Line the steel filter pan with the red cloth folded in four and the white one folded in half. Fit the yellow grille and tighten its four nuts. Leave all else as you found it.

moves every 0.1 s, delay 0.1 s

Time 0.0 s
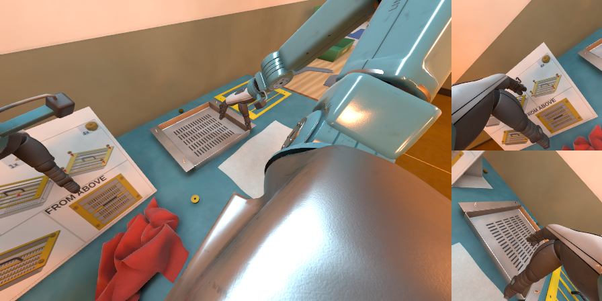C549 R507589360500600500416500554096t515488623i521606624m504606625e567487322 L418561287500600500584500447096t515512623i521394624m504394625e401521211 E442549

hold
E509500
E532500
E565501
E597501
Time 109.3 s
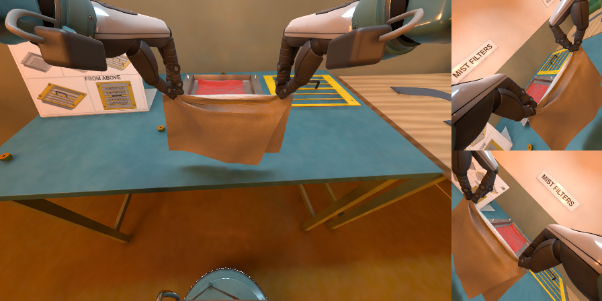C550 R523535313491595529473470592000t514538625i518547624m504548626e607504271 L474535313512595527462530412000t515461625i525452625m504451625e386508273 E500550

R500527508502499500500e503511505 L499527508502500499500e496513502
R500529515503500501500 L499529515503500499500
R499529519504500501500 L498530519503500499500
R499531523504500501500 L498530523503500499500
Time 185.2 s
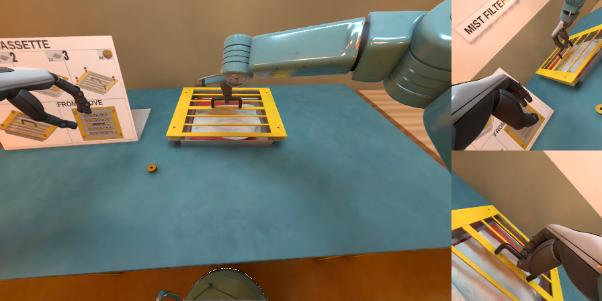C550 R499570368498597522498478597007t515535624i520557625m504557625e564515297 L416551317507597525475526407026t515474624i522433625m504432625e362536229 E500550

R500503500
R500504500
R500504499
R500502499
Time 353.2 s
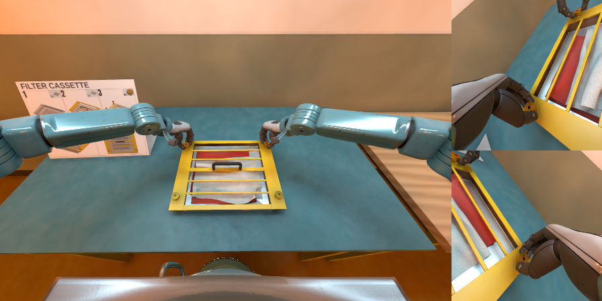C550 R541615354499600500473500596017t515529624i525561626m507562625e605548287 L457615354499600499448499414016t515470624i524438625m506438625e391547288 E500550

R501500500500534499500 L500500500500533500500
R501500500500535499500e479504514 L501499500500534500500
R501500500500536500500 L501499500500536500500e511521505
R501500500499538500500 L501499500500538500500
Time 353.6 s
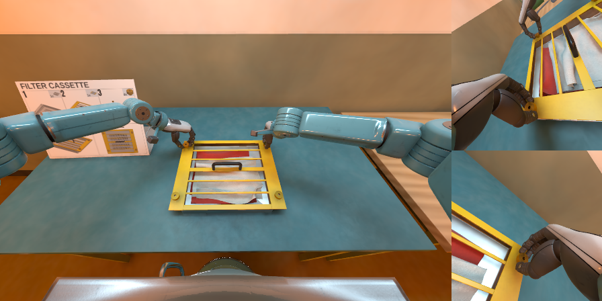C550 R541614354500600500524500597017t515529624i525561626m507561625e598551291 L457615354499600500414499449016t516470624i524438625m506439625e393547289 E500550

R501500500499543500500 L501500500500544500500t499479493m500507497
R501500499500544499500 L501500499500545500500
R501500499500528499500 L501499499500529499500
hold
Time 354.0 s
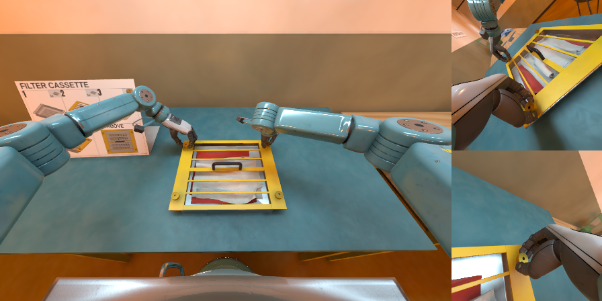C550 R541614354500600500574500567017t515529624i525561626m507561625e585555297 L457615353500600500400500506016t515470624i524438625m506438625e404554294 E500550

hold
Rt501517495m499490496 Lt500481494
R500500500500498500500t500508498i499495498m500495498 L501499500500499501500t500491498i499505499m500504499
R500500500500496500500t500499500i500501500m501500500e503495500 L501499500500497501500t501500500i500499500m500501500
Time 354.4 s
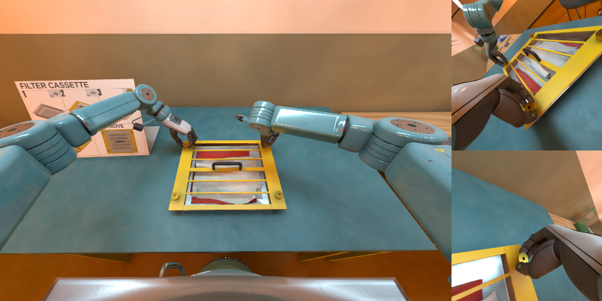C550 R541614354500600500576500565017t516529624i525561626m506561625e583555297 L457615353500600500400500509016t515470624i524438625m506438625e406555295 E500550

R501500499500495500500m500501500 L501499500500495500500t500501500m500499500
R500500499500492500500t500499500i500502500m500502500 L501500500500492500500t500501500i500498500m500498500
R500500500500476500500t500499500i500502500m500502500 L500500500500476500500t500501500i500498500m500497500
R500500501500460500500t500497500i500503500m500503500 L499500500500460501500t500502500i500497500m500496500
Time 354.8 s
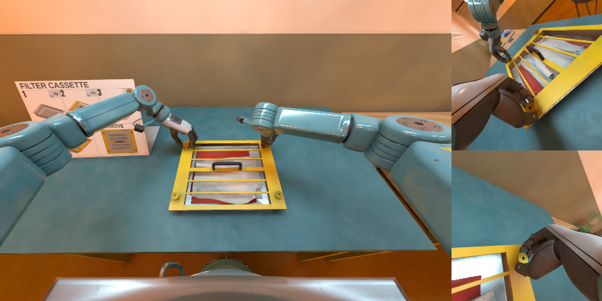C550 R541614354500600500568500573022t516527624i525564626m507563625e585554297 L457614354500600500400500498021t515473625i524436626m506437625e404555294 E500550

R500499500500456500500t499496500i500505500m500506500e534491485 L500500499500457500500t500503499i500496500m500496500
R500500500500460500500i499504500 L500500499500460499500m500497500
R500500500500463501500t499500500m500503500 L500500500500463499500t500501500m500498500
R500500500500464501500 L500500500500463499500
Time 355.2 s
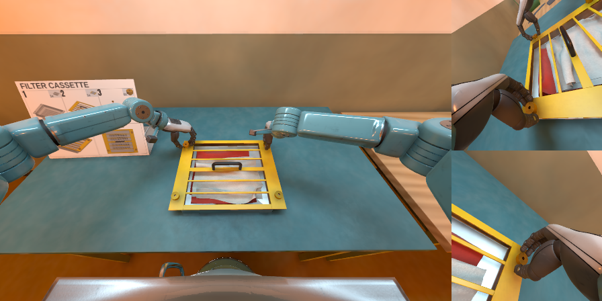C550 R541615354500600500514500599030t515523624i524568626m507569625e597551291 L457615354499600500419499441028t515476624i524432626m506432625e393551288 E500550

R500499500500464500500e516490490 L500500500500463500500
R500500500500464500500 L500500500500464500500
R499500500500464500500e508486496 L500499501500464500500
R500501500500465500500 L500500501501464500500
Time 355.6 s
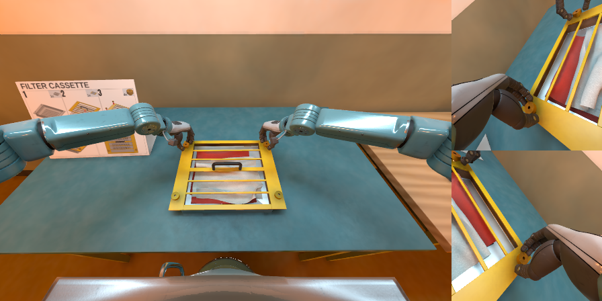C550 R541615354500600500461500592029t515525624i524569626m507569625e605548287 L457615353499600499460499408028t515475625i524432626m506432625e391550287 E500550

R500500501500466500500 L500500501501465500500
R500500500500466500500 L499500501500466500500
R499499500500466500500 L499500501500466500500
R499500500500463500500e488522505 L500500500500464500500
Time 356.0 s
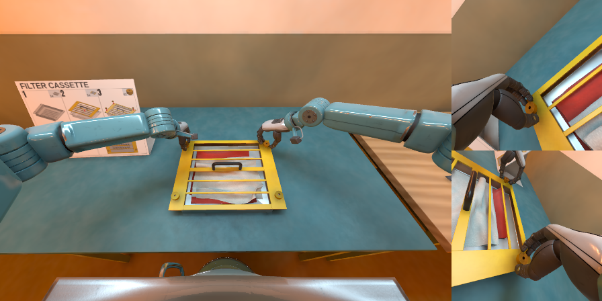C550 R541614354501600500422501562029t515525624i524569626m507569625e605545287 L457614354500600499510500400028t515475625i524432626m506432625e396553290 E500550

R499500499500459501500 L500500500500460500500
R500501499500455501500 L500500500500456500500e536507515
R500500500500452500500 L500500500500453501500
R499499499500458500500 L500500500500458501500
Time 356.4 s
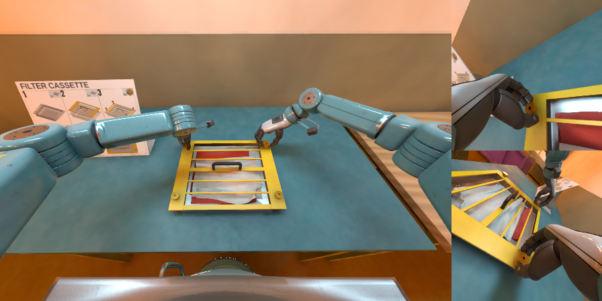C550 R541615354500600500400500506029t515525624i524569626m507569625e596554292 L457614354500600500565500424028t515475625i524432626m506432625e408557296 E500550

R499500499500476500500 L500501499500477501500
L500500499500493500500
hold
hold
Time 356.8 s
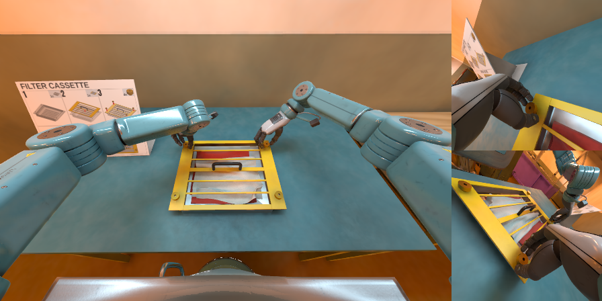C550 R541615354499600500403499476029t515525624i524569626m507569625e584555297 L457615354500600500585500447028t515475625i524432626m506432625e418559299 E500550

hold
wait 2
R501500501
hold
hold
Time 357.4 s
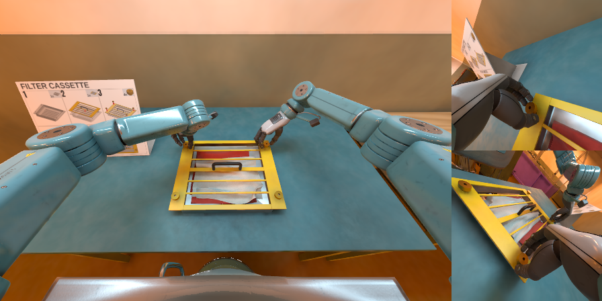C550 R541615354500600500403500476029t515525624i524569626m507569625e584554297 L457615354500600500585500447028t515475625i524432626m506432625e418559299 E500550

hold
Rt500505500i500495500m500495500 Lt500494500i500505500m500504500
Ri500494500 Lt500493500i500506500m500505500
Rt500505500i500494500m500495500 Li500506500m500505500
Rt500502500i500494500m500494500 Lt500499500i499506500m500505500
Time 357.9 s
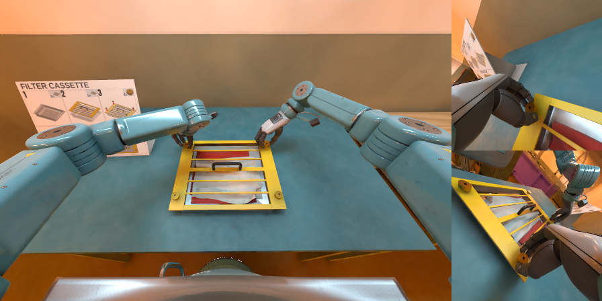C550 R541615354500600500403500476022t515528624i524564626m507565626e583554298 L457615354500600500585500447021t515472625i524436626m506435625e418559299 E500550

Ri500498499m500499499 Li499502499m500505500
R500501500t501509498i499495498m499496498 Lt501494498i499503499m500501499
Rt502517495i499493497m499493497 Lt501485496i499505498m500503498
Rt502520493i498491497m499491496 Lt502478494i499509498m500506497
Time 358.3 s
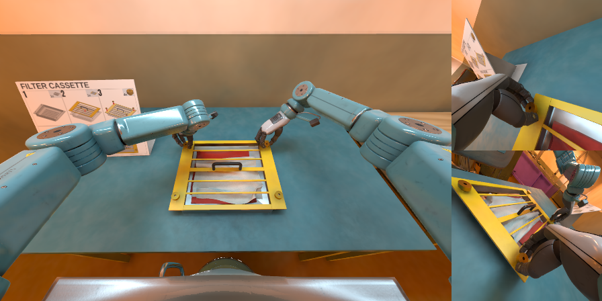C550 R541615354500600500403500476019t515529624i524562625m506563625e583555297 L457615354500600500585500447019t515472625i524438626m506438625e418559299 E500550

R500500500500508500500 L499500500500508500500t502477493i498511497m500508497
R500500500500527499500i498490497m500491496 L499500501500527500500m500508496e476492495
R500500501500543499500 L499500501500542500500t503479493i498511496
R500500501500547501500m500491497 L500500501500546500500
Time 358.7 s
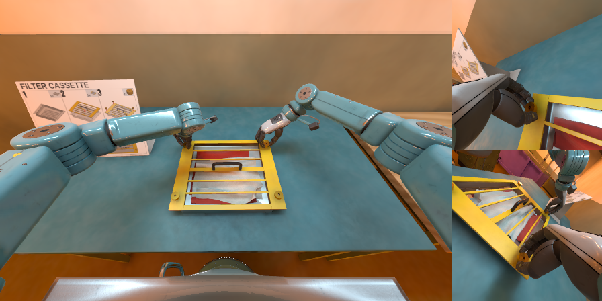C550 R541615354501600500400501502017t515531624i524562625m506563625e590555295 L457615354500600500568500427017t514470625i524438626m506438625e414558298 E500550

R500500501501545501500 L500500501500545500500e464490485
R500500501501541500500 L500500501500542500500
R500500500500537501500 L500500501500538499500
R501500500499536501500 L501500501500536499500
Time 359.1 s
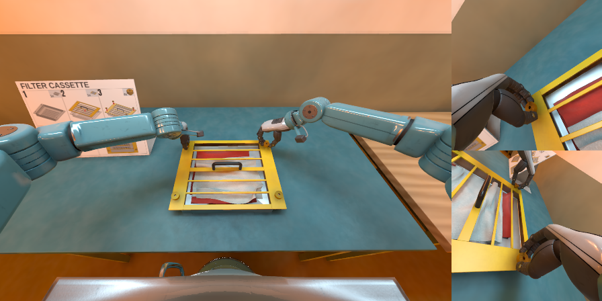C550 R541615354501600500420501561017t515530624i524561625m506563625e604551287 L457615354499600500512500401016t515470625i524438626m506439624e399554292 E500550

R500500500499536500500 L501500500500536500500e483490490
R500500501500537500500 L501500500500537500500t502482494i499509497m499506498
R501500501500538501500 L501501500500537499500t501485496i499508498m499504499e491485496
R501500501500537501500 L501500500500536499500t502483495i499509497m500505498
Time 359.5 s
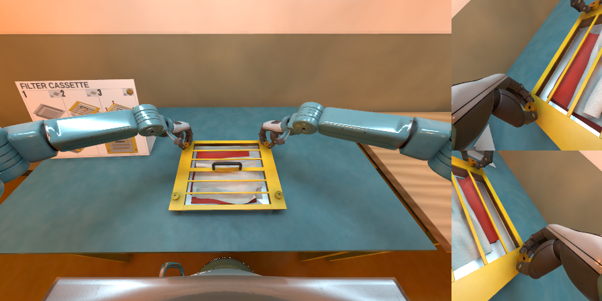C550 R541615354500600500462500592017t515530624i524561625m506563625e605549286 L457615354499600500459499409017t515470625i524438626m506438625e392551288 E500550

R501500501500536500500 L501500500500535500500t502481494i498510497m500506498
R501500501500535500500 L501501500500535500500t502479493i498511496m500508497
R501500501500536500500 L501501500500536500500
R501500501500537499500 L501500500500537500500m500507497
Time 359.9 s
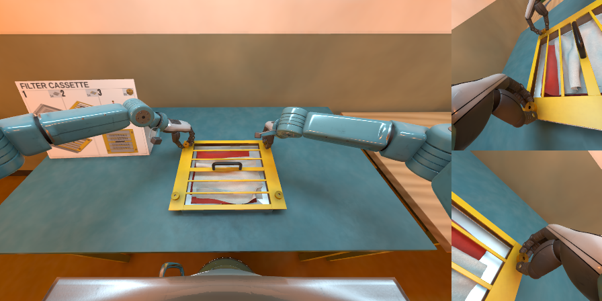C550 R541615354499600500513500599017t515530624i524561625m506563625e600553289 L457615354500600500419500441016t514470625i524438626m506439625e392548288 E500550

R501500501500540499500e469506515 L501500500500540500500e522523510
R501500500500545500500 L501500499500546500500
R501500500500540500500 L501500499500541499500
R501500500499522500500 L502500499500523500500
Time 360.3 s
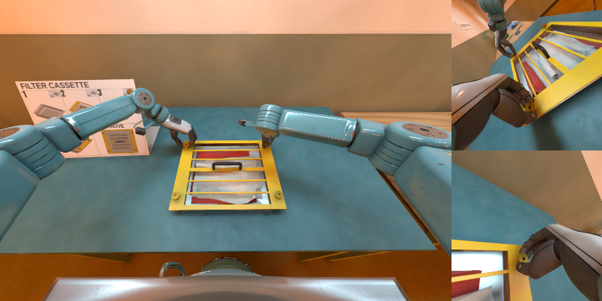C550 R541615354499600500568500573017t515530624i524561625m506562625e588556295 L457615354500600500400500497016t514470624i524438625m506438625e401556292 E500550

hold
R501500500500501500500
hold
L501500499500500500500
hold
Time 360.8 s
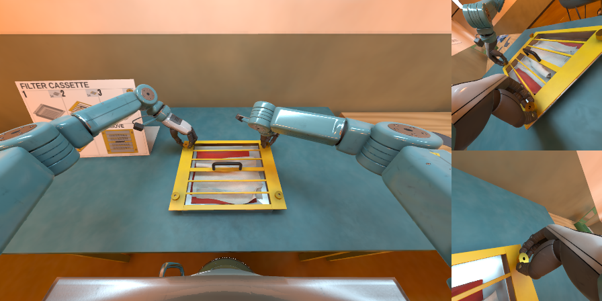C550 R541615354500600500576500565017t514529624i524561625m506562625e583558297 L457615354500600500400500510016t514470624i524438625m506438625e407556295 E500550

hold
R501500500500498500500t501511497i499495498m500495498 L501500499500498501500t502488497i499506499m500504499
R501500500500496500500t500501500i500499500m500499500 L501500499500496501500t500499500i500501500m500501500
R501500500500495500500t500499500i500501500m500501500 L501500499500496500500t500501500i500499500m500499500
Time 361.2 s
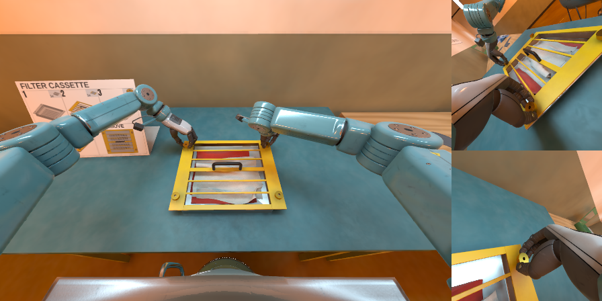C550 R541615354500600500576500566017t514529624i524561625m506562625e583558297 L457615354500600500400500509017t514470625i524438625m506438625e407556295 E500550

R501500500500492500500t500499500i500502500m500502500 L501500499500493500500t500501500i500498500m500498500
R500500500500477500500t500499500i500502500m500503500e520492494 L500501500500476501500t500501500i500497500m500497500
R500500500500461500500t499499500i500503500m500503500 L499501500500460501500t501501500i500497500m500497500
R500500499500456500500t499497499i500504500m500504500 L500500499501457500500t501503499i500495500m500496500
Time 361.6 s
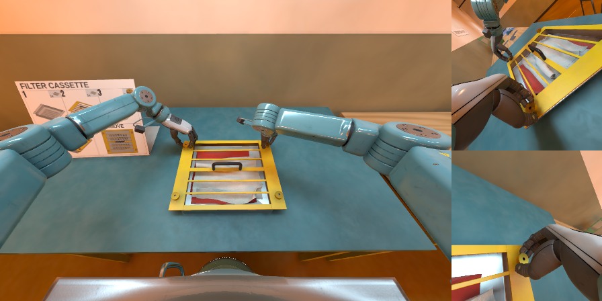C550 R541615354500600500563500578022t515526624i524563625m506564625e587556295 L457615354499600499400499491022t513473625i525436626m506436625e402556292 E500550

R500500499500459500500i500503500 L501499500501460500500m500496500e478486488
R500500500500462501500t500499500i500503500 L500499500500462499500t501501500i499497500
R500500500500463501500i500503500m500501500e522490487 L500500500500462499500t501500500i499499500e491495494
R499499500500462501500t501501501 L500500500500462500500
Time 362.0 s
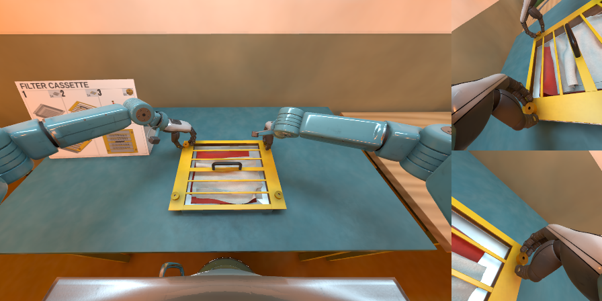C550 R541615354500600500507500600029t514524624i524566625m506568625e600553289 L457615354499600500423499436029t514476624i524431626m506432625e391551287 E500550

R499500500500463500500 L500500501500463500500
R500500500500464500500e507487497 L499500501500463499500
R500501500500464500500 L499500501501463500500
R501499501500464500500 L500499501501464500500
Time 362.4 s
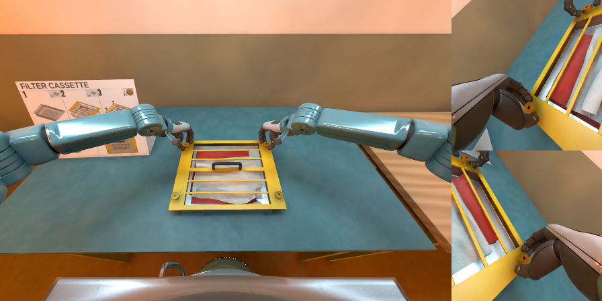C550 R541615354500600499454501589029t515525625i524569625m507568625e605548286 L457615353500600499467499405029t515475624i524431626m506431625e392553287 E500550

R501500500500465500500 L500500501500465500500
R499499500500465501500 L500500501500464500500
R498500499500461500500e484524507 L500500500500461500500e528506515
R499500499500456500500 L500500500500457500500
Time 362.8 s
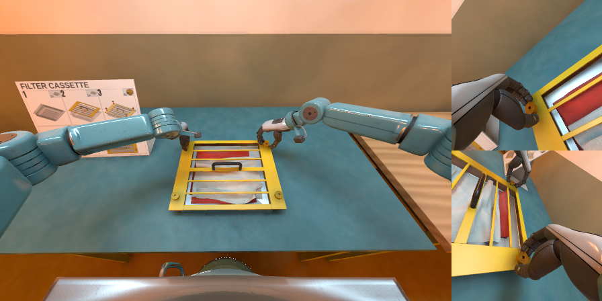C550 R541615354500600500416500555029t515525625i524569625m507568625e604549287 L457615354500600500520500402029t515475624i524431626m506431625e399558291 E500550

R500501499500452500500 L499500500500453501500
R500500500500451500500 L500500500500452501500e543508514
R499500499500464500500 L500500499500465501500
R499499500501484500500 L500500499500484500500
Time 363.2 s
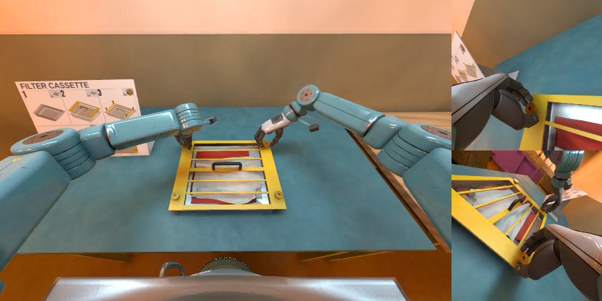C550 R541615354500600499400500490029t515525625i524569625m507568625e589556295 L457615354500600500576500435029t515475624i524431626m506431625e415561297 E500550

R500500500501496499500
hold
hold
hold
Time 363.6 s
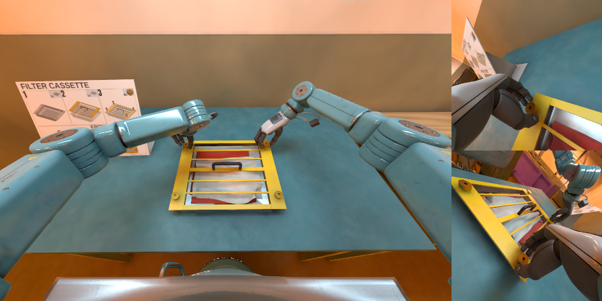C550 R541615354500600500403500476029t515525625i524569625m507568625e583556297 L457615354500600500585500447029t515475624i524431626m506431625e419562298 E500550

Rt500505500i500497500m500496500 Lt500496500i500505500m500504500
Rt500506500i500496500m500495500 Lt500495500i500506500m500505500
Rt500506500i500496500m500495500 Lt500495500i500506500m500505500
R500500500t500500499i500496500m500495500 Lt500498500i500506500m500505500
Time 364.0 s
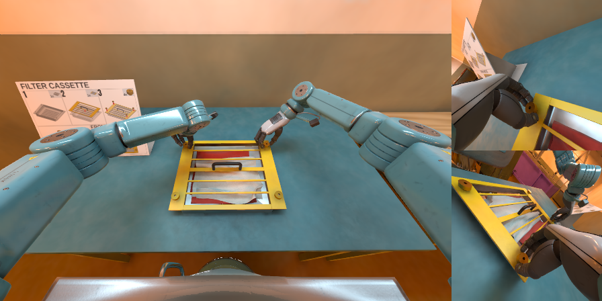C550 R541615354500600500403500476024t515527625i524566625m507565625e583556297 L457615354500600500585500447023t515473624i524435626m506434625e419562298 E500550

Ri500496500m500495500 Lt500501500m500505500
Ri500495500m500500499 Lt500494499i500503499m500502499
Ri500495500m500501499 Lt501486496i499506497m500504497
Rt500503500i499500500m500498499 Lt502478493i498508496m499507496
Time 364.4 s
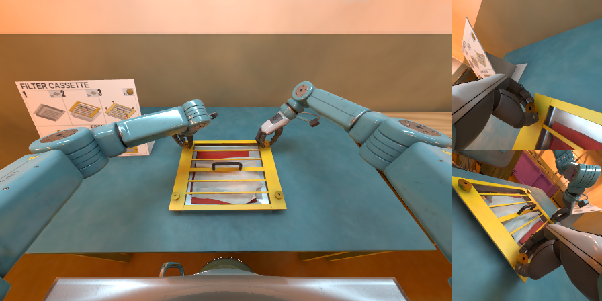C550 R541615354500600500403500476021t515526624i524562625m507562626e584556297 L457615354500600500585500447020t515473625i524438626m506438626e419561298 E500550

Rt501510498i499497498m500493498 Li498509497
Rt501515497i499494498m499491498 Li498510497m500508497
R501500500500506500500i499493498 L499500500500506500500
R501500501500525500500 L499500501500525500500
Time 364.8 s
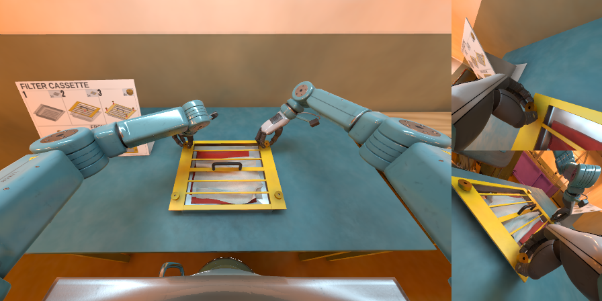C550 R541615354500600500403500476019t515528624i524562625m507562625e584556297 L457615354500600500585500447017t515470624i524438625m506437625e419562298 E500550

R501500501500542500500t501514496i499493498m500492497e546499478 L500500501500542500500e463491490
R501500500500547500500t501516495i498492497m500491496 L500500500500547500500
R501500501500545500500t501518494i498491496m500490495 L500500500500545500500
R501500501500542501500i498491497m499489495 L500500500500541500500
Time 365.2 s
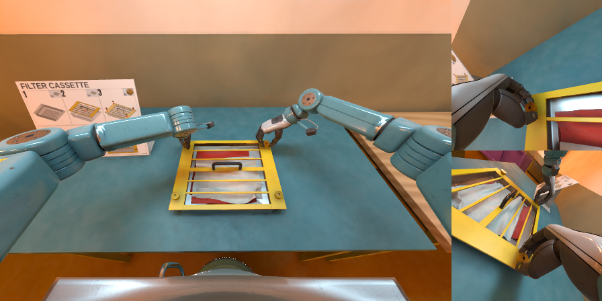C550 R541615354501600500403501525018t515529624i524561625m506562626e598555290 L457615354500600500549500413017t516470624i524438625m507438625e406559294 E500550

R501500500500538501500 L500500500500538500500e474490487
R501500500500536500500 L500500500500537499500
R501500500500537500500 L500500500499537499500
R501500500500538500500 L500500500499538500500
